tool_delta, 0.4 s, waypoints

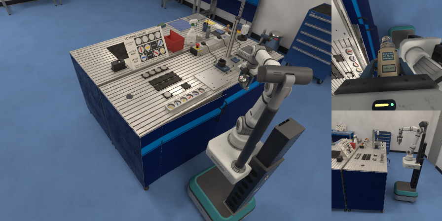R 550 867 1111, -9 100 -4, 53 1 -85, 64. Base. Camera 2071, 2 72 69, 100 -3 0

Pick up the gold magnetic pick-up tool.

R496497498499501500490 B497500533
